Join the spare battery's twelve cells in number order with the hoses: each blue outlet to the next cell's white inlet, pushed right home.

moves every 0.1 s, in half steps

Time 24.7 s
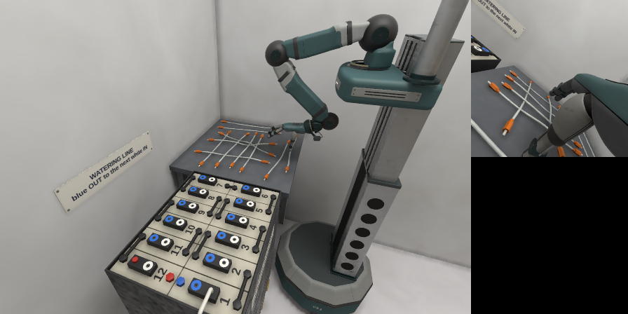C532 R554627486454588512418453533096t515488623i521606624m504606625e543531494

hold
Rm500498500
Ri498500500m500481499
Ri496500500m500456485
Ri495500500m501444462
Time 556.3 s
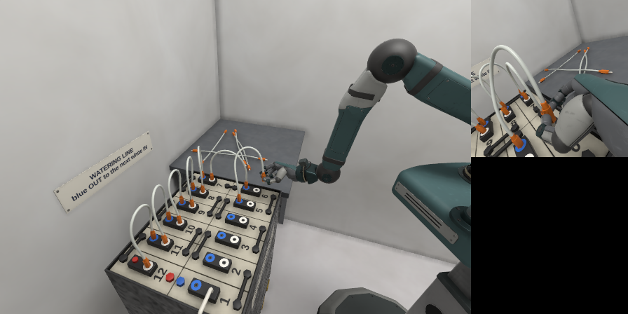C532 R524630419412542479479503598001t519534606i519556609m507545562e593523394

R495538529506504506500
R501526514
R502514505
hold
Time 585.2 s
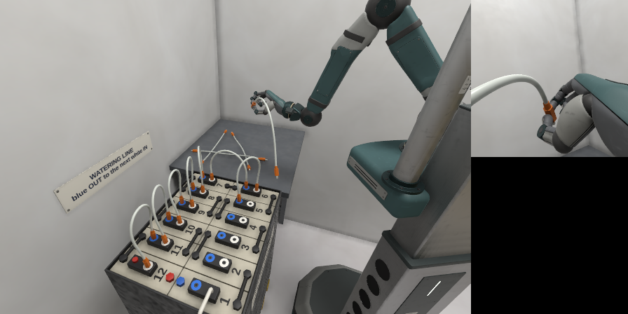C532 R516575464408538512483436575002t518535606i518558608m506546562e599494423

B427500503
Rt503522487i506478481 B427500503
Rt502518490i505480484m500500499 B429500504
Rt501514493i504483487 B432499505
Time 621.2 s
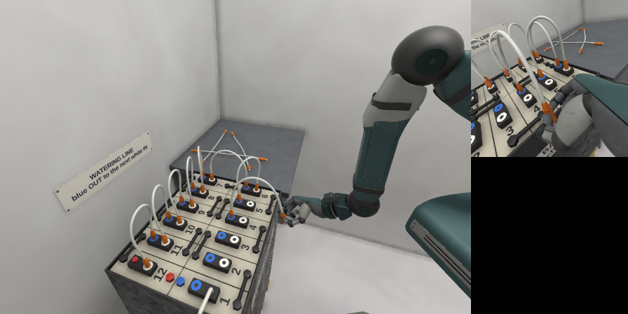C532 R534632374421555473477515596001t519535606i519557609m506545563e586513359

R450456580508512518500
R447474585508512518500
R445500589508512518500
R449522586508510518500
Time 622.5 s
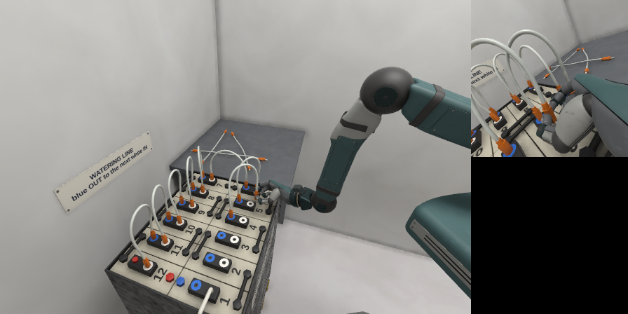C532 R516636402408537488487500599001t519535606i519557609m506545563e582533372

hold
R492504502506498501500
R485506503512498504500
R479510505516496504500
R478508506516496504500
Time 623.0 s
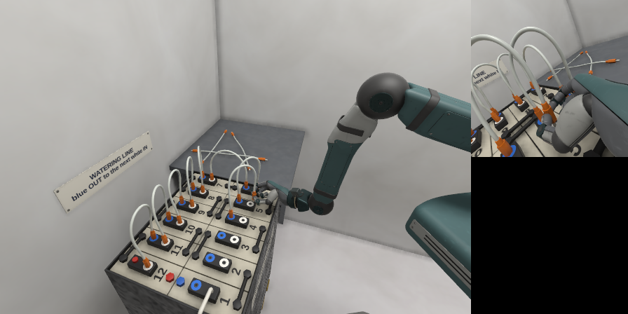C532 R514637402407536489486493599001t519535606i519557609m506545563e581536372

R484508505514498503500
R491504504510498503500
R496502503
R499500502502500501500
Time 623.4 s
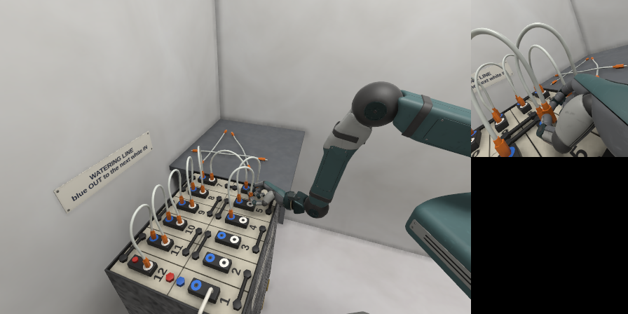C532 R511638403407535490484485598001t519535606i519557609m506545563e580540372

R500500500t501524485i506474477
hold
hold
R500504500
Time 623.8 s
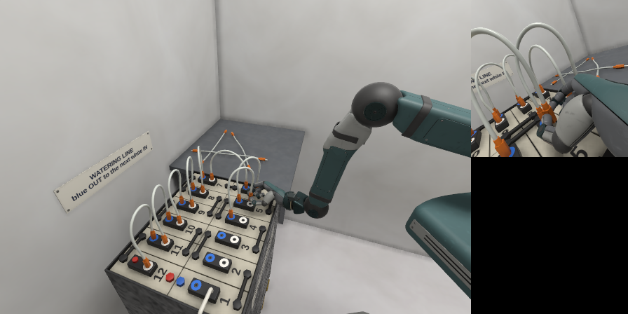C532 R511638403407535490484485598001t518535606i519557609m506545563e580540372

R503508499499500497500
R503510499
R500508500
R500508500
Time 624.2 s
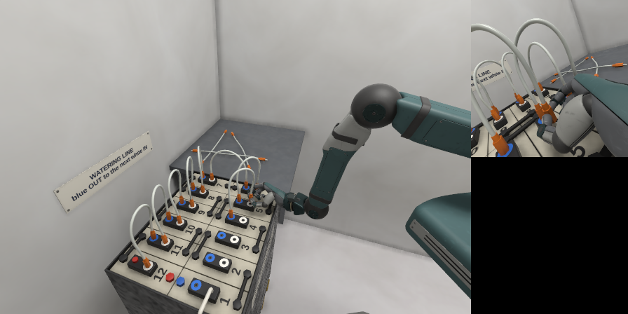C532 R511640403407536490484486598001t518535606i519557609m506545563e579541372

R500508500
R500508500
R499508502
hold
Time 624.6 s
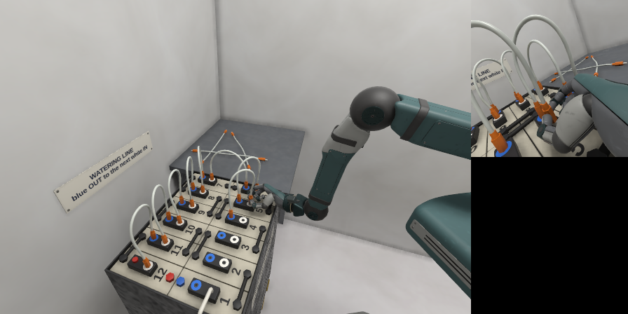C532 R511641403407536490484485598001t518535606i519557609m506545563e579543373

hold
hold
R500508500
R500512500
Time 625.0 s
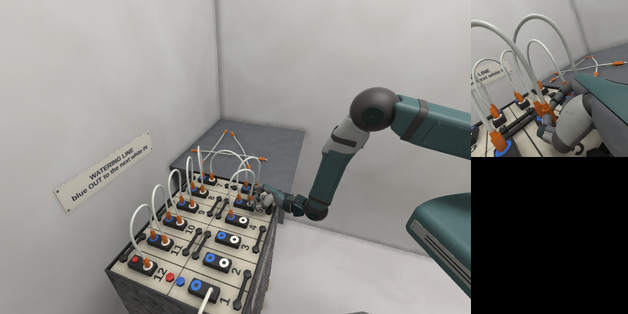C532 R511642403407536490484485598001t518535606i519557609m506545563e579543373

R500516500
R501516498
R501516498
R501516498t501523486i506474476
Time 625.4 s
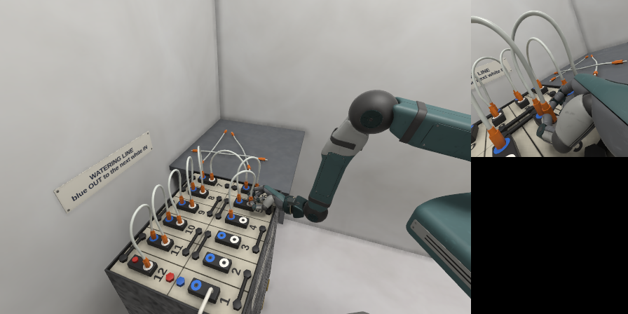C532 R511643403407535490484485598001t519535605i519557609m506545563e579545373

R500510500
R500506500
R500504500
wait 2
R500500500
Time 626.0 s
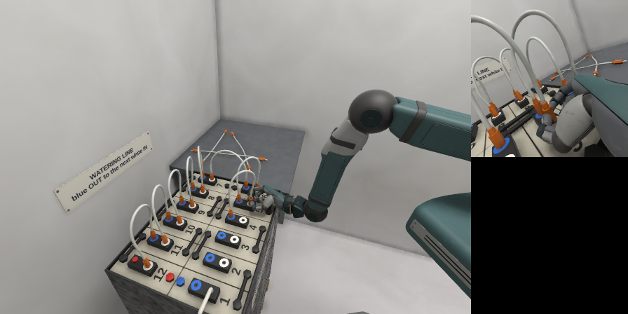C532 R511643403407536490484485598001t519535605i519557609m506545563e579545373

hold
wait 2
R500502500t500515493i504482487
Rt500503499i501496498
R500504500t500498500i500501500
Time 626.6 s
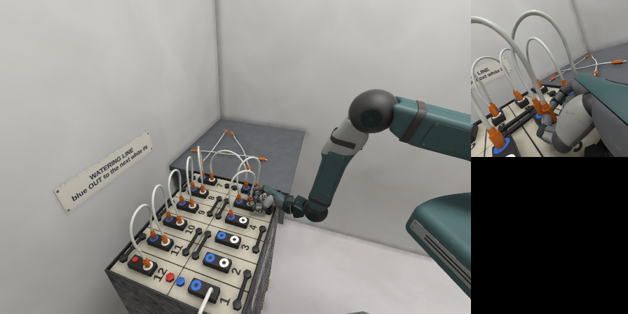C532 R511643403407536490484486598002t518534606i519558609m506545563e579544373

Rt500496501i500503500
Rt499492500i499509499m500500502
Rt498488500i498512498m500499506
Rt499493500i499509498m500498507
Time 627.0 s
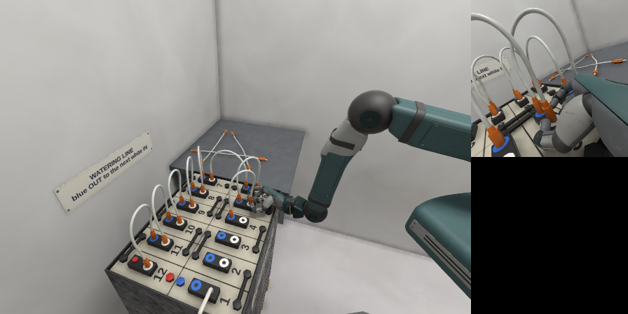C532 R511644403407536490484486598016t517524606i517568608m506544567e579545373

Rt499499500i499503499m500499507
R500498500498500499500i500499500m500500505
R500490500494500494500m500501504
R502482501489502492500
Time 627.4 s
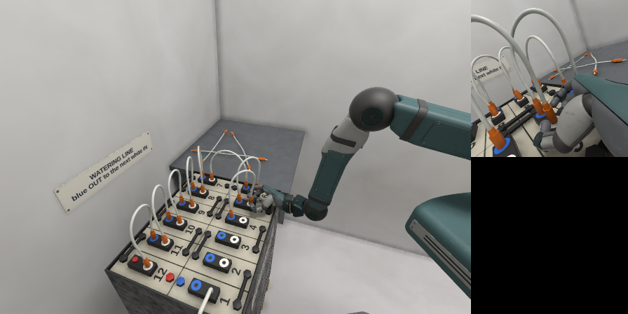C532 R511642403408538489484489598016t517525606i517568607m506543573e579543372

R502478501487502491500
R501478503488502489500
R502480501488502489500
R502484501490502493500
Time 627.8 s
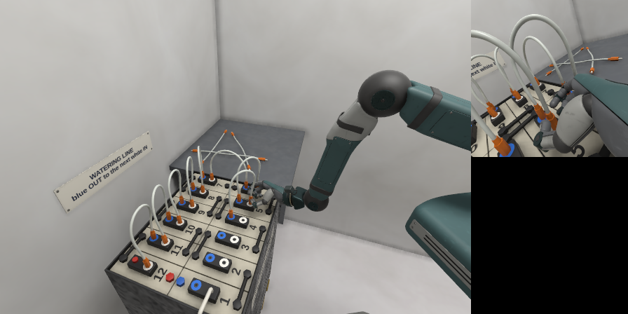C532 R512638403411543487485499599016t517526606i517568607m506544574e581534371

hold
hold
hold
hold
Rt501504500i501495500
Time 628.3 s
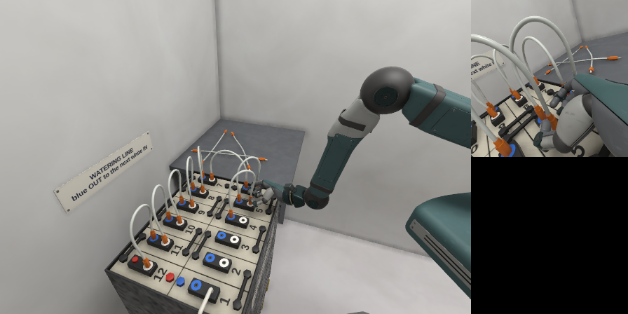C532 R512638403411544487485500599015t517526606i517568607m506544574e582532371

R501498498
hold
Rt500502500i500495500
Rt500502500
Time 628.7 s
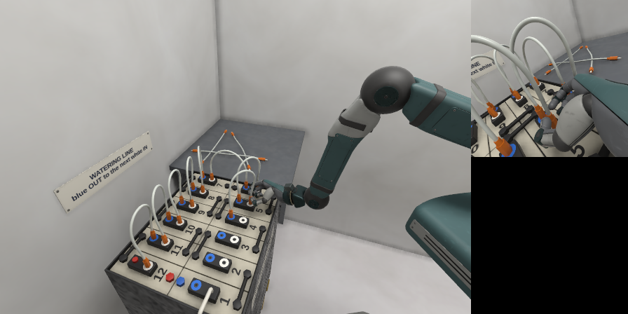C532 R512638403411544486485500599008t518530606i518562608m506544574e582532371

Ri500495500
Rt500503500i500495500
Rt500504500i501495500
Ri501495500
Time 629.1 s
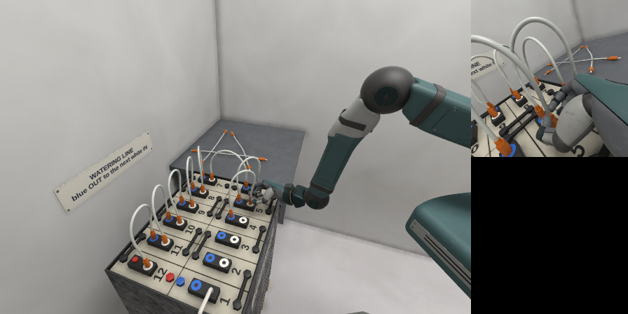C532 R512638403411544486485500599003t518533606i518557608m506544574e582532371

Rt500504500i501495500
Rt500499500i500499500
Rt501510495i501490494m500500499
Rt503520487i504482486m500500497
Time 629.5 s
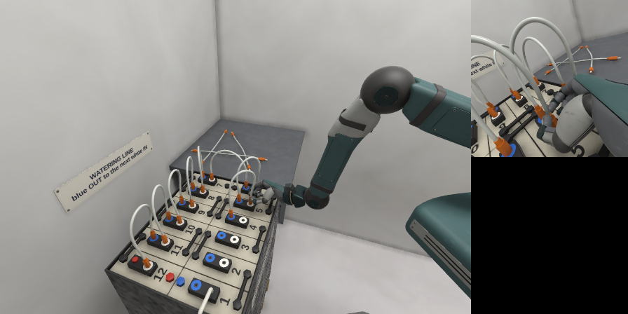C532 R512638403411544486485500599000t518534606i519554608m506544574e582532371

Rt504527481i506476480
Rt504526483m500500497
Rt503522486i505479484m500500497
R500500500t502518489i504482487m500500497
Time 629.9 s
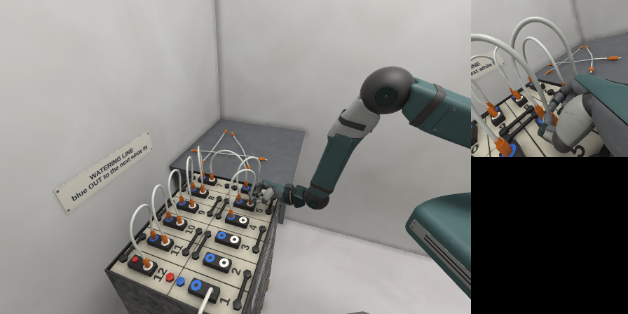C532 R512638403411543487485500599000t518536605i519554608m506544570e582532371

R496500500t502515492i503485490m500500497
R491500500t501512494i502487493m500500497
Rm500500497
hold
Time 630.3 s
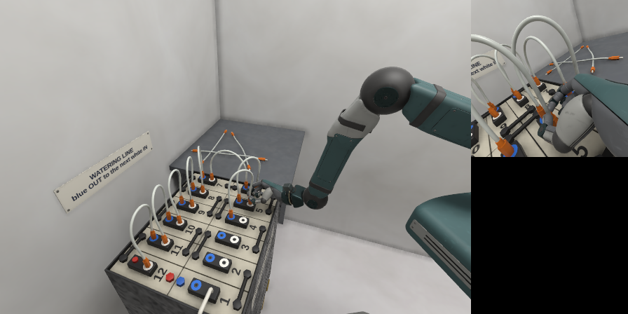C532 R511638403411543486485500599000t518536606i520554608m506544566e581532371

R498504499501500498500t502515492i502484490m500500497
R498510499t503518490i503482488
R499516497t503520487i504480485m500501498
R500522496498500499500t503523485i504478483
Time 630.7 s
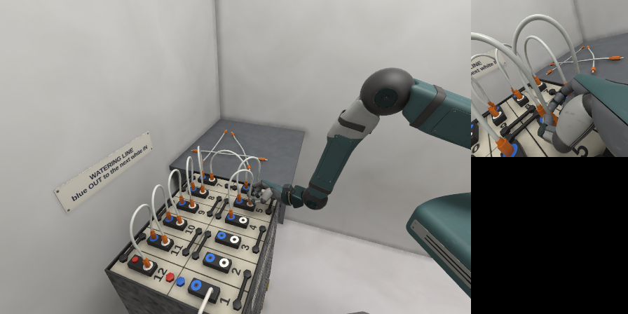C532 R510638403411543486484499599000t518536605i519554607m506544563e581533371

R500528496t504525484i506477482m500501499
R502532496t504525483i506476481
R500530496
R501532494t503525484
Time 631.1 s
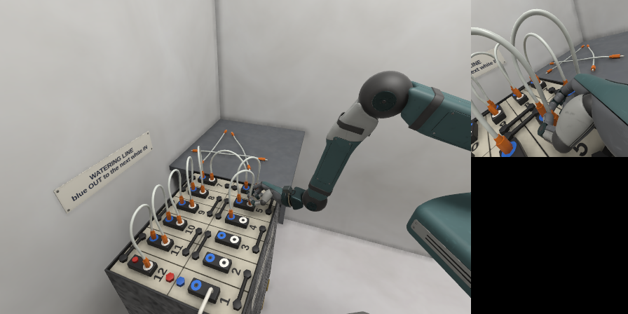C532 R510640402411543486484499599000t518537603i519554606m506545563e581535371

hold
hold
R501514498
R500502500
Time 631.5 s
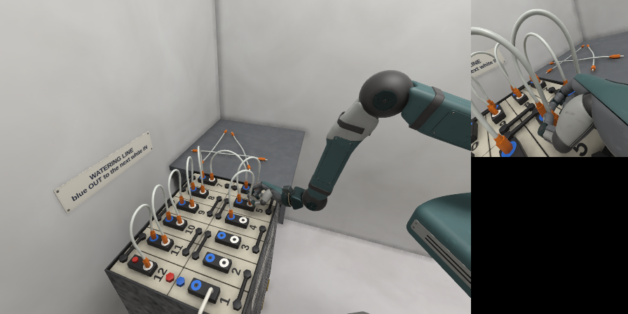C532 R510639402411544486484500599000t518537604i519554606m506545563e581534371

R500500500
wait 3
R500500500
hold
hold
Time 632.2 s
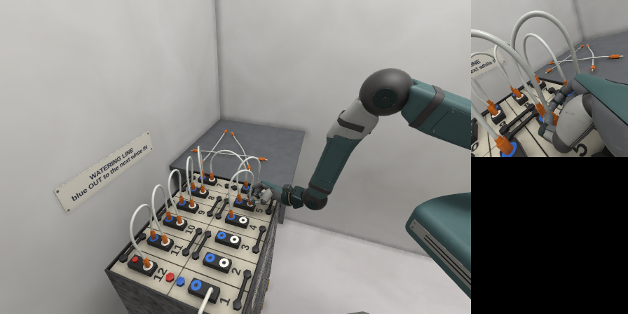C532 R511639402411544486484500599000t517537605i519554607m506545563e581533371

hold
R500500500
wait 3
Ri506476481
R498502499t502516491i503485489m500500502
R498504499t500499499i500503498m500499507
R498504499t500489501i498515500m500497509
Rt499488502i497516500m500498508
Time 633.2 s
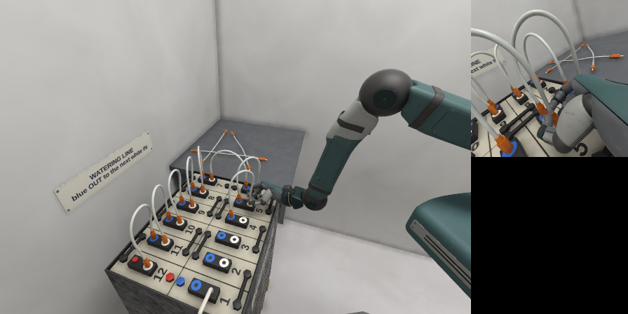C532 R510639402411544486484500599006t517532605i518562607m507543570e581533371

Rt500487503i498515501m500500506
Rt499494501i499505500
Rt500498500
R504498500501500498500i500498500
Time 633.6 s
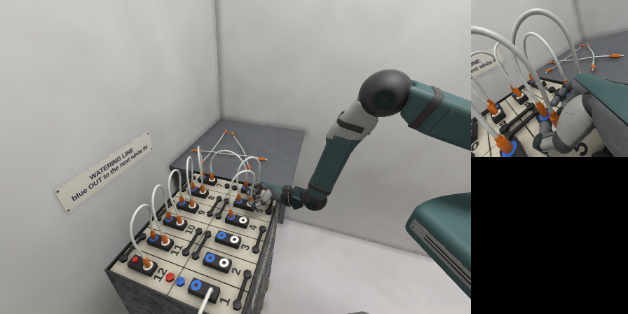C532 R510640402411544486484500599019t517523607i517571607m507543574e581534371

R520488497502500492500
R536476492504498484500
R548460483506494476500
R551452473506490469500
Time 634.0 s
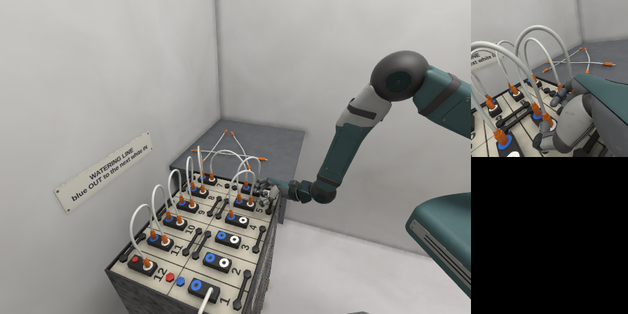C532 R518634400418556485482499598019t517523606i517570607m507544574e584525370

R547444464505486466500
R539442457505484466500
R525440454505480466500
R512438452506478467500
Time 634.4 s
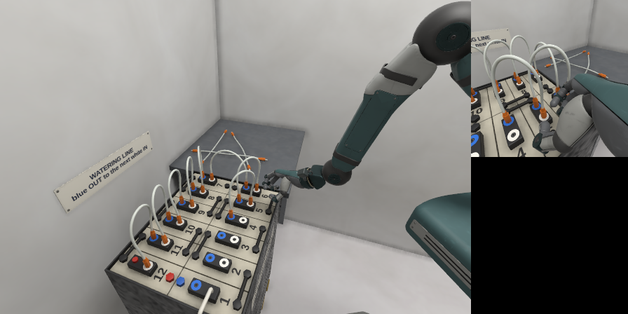C532 R526623392436574479470501595018t517523606i517570607m507544574e594505363

R498436453506476469500
R489438458505476471500
R476438460504474472500
R468440462504474472500
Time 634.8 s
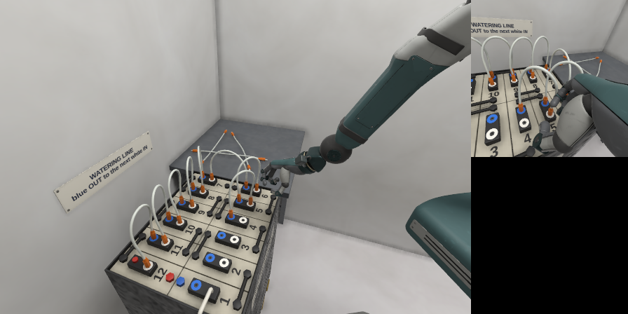C532 R524611383456585472455506589018t517523606i517570607m507544574e604493353

R462442466504474472500
R458446468504472472500
R454448468504472472500
R451448469503472474500
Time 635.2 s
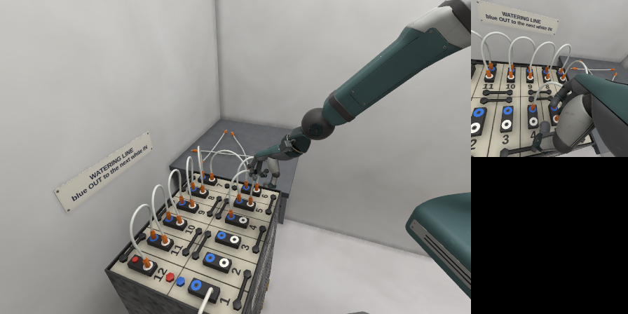C532 R516600377480593468440514579018t517523606i517570607m507544574e607489348

R451448469503472474500
R453450470502472476500
R454452471502472476500
R457452470502474476500
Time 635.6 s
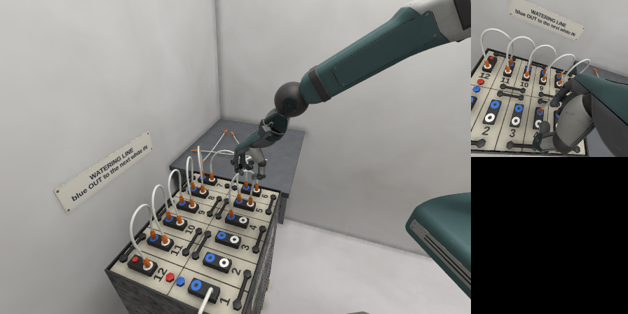C532 R508590371503595468429524566018t517523606i517570607m507544574e603491346

R465456472502478480500
R477464476500482487500
R490480485
R497492494499496497500
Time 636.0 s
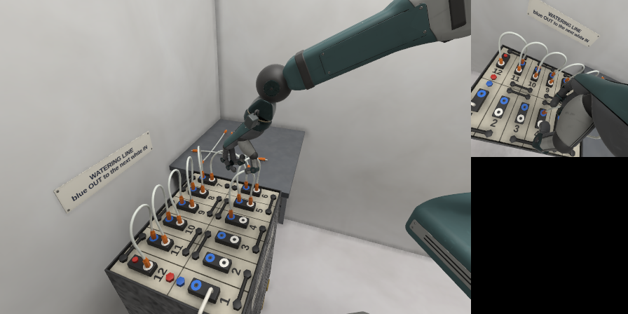C532 R504584367514594469425530559018t517523606i517570607m507544574e599493345

hold
R500500500500500500500
hold
B505500498
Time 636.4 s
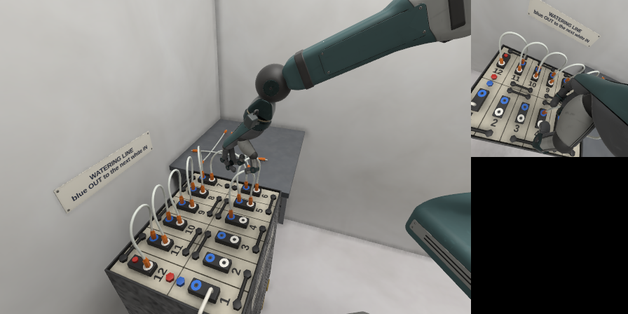C532 R504584367514594469425530558018t517523606i517570607m507544574e599493345

B514500494
B524500489
B533500485
B542499481
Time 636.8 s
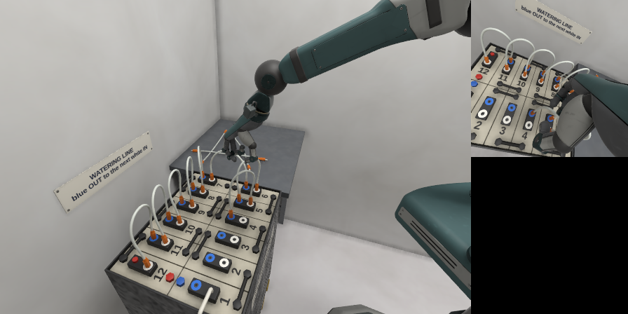C532 R504584382513594469426530561018t517523606i517570607m507544574e599493355

B549499478
B556499476
R501500503 B562499474
B567498471
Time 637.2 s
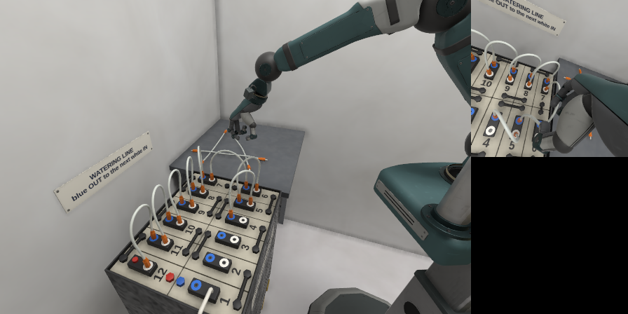C532 R507584416511594468431530566018t517523606i517570607m507544574e600493380

B571498469
R503500504 B573498469
B574498469
B574498468
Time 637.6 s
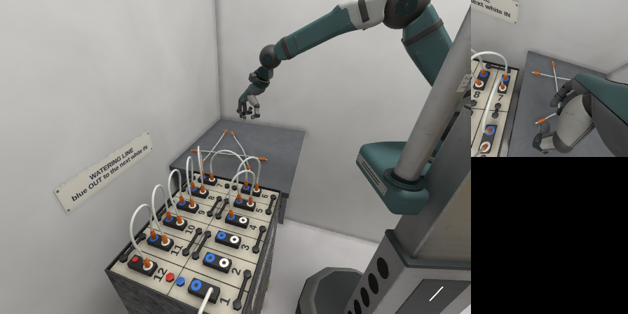C532 R515584459508594467437530572018t517523606i517570607m507544574e604493415

B572498469
B569498470
B565498472
B559498475
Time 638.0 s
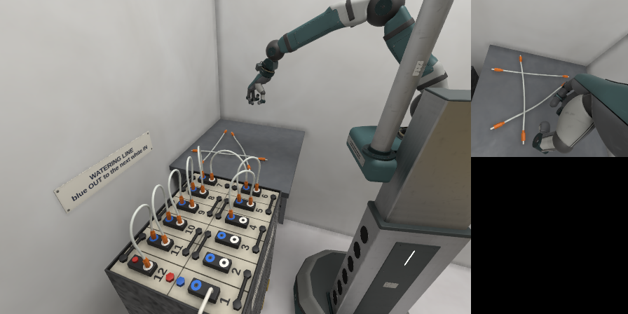C532 R526584498505594467444530577018t517523606i517570607m507544574e610493447

B553498478
B545499482
R498498495 B538499486
B528499489
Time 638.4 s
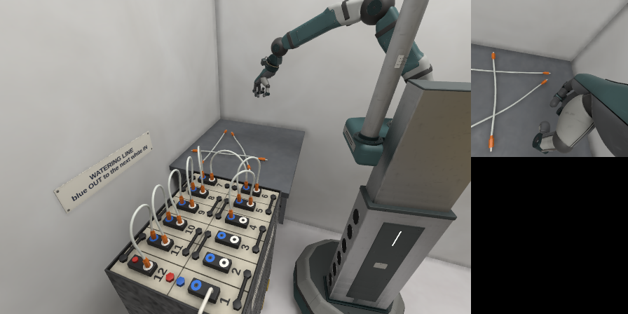C532 R534584523503594466448530580018t517523606i517570607m507544574e616493469

B519499492
R501500498 B509499497
hold
hold
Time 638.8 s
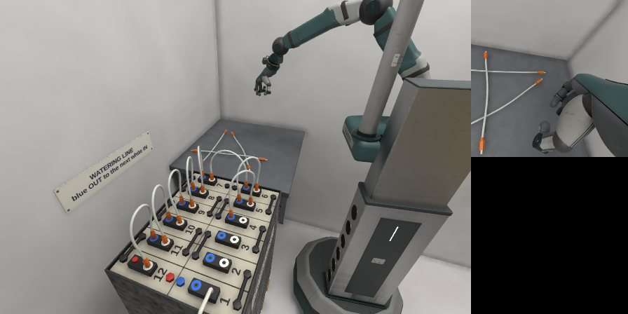C532 R535584527503594466448530580018t517523606i517570607m507544574e618493474

hold
hold
hold
hold
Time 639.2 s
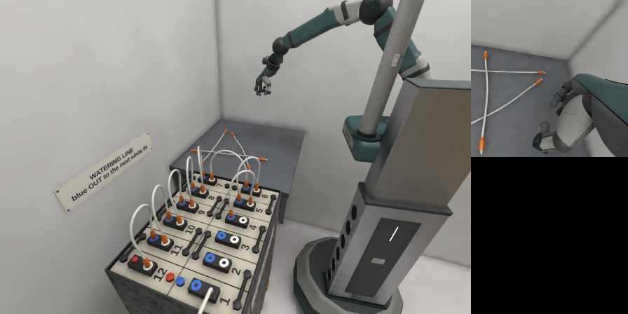C532 R535584527503594466449530580018t517523606i517570607m507544574e618493474

R492512507504494500500t500502500i500498500 B500500500
R482528517508486502500t500503499m500500499
R472542526514476503500t501510497i502491497m500500497
R469546528517472502500t500503499i500496499m500500499
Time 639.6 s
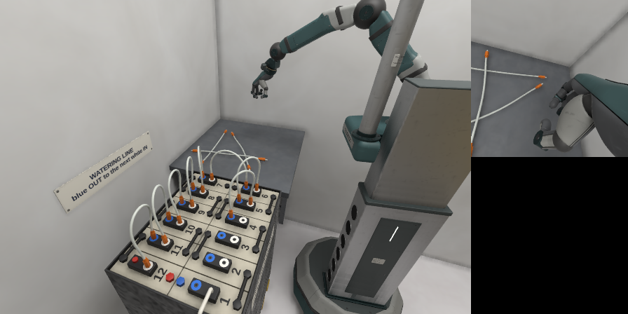C532 R531590531506596473439524575010t517529605i518565606m507544573e615497476

R466548529520468502500t501509497i502491496m500500498
R465550531521468503500t500496502i499504502m500500502
R464550533523468503500
R465548531523470503500
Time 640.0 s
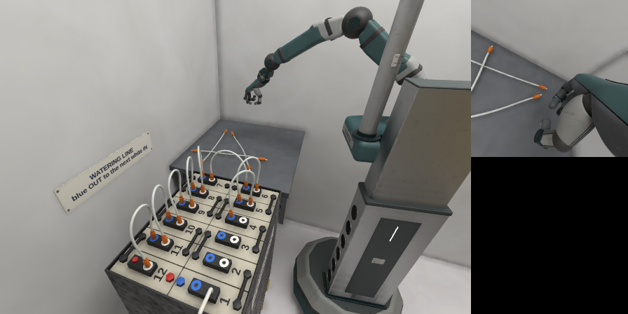C532 R524600538509599490423513562012t518528606i517566607m507543574e609504481

R465548531524470502500
R465548531524470502500
R465550531524470502500
R466550529525472500500
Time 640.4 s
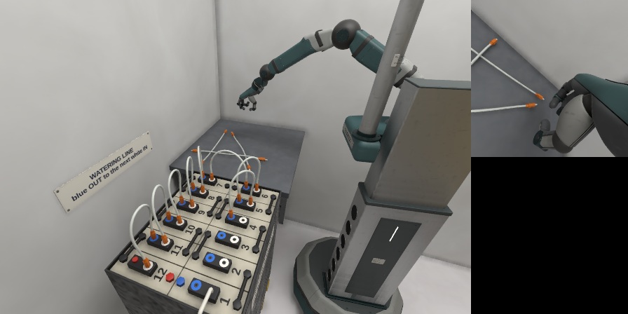C532 R517610545509599508411504546014t518526607i517567608m507544574e603514485

R466550529525472500500
R466550529525472500500
R466550529527472501500
R466550529528474499500
